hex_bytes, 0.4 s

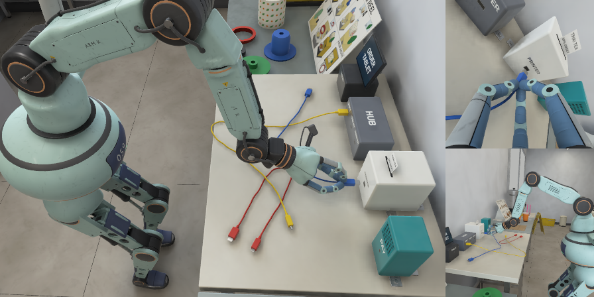R 253 755 500, 87 48 -12, 10 -41 -91, 2, tips 0 -10 146, 7 4 145, -8 7 147. Base. Camera 812, -4 78 63, 100 5 0

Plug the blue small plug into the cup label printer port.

81880D862800800800FFF800800800800800800800800800800800800
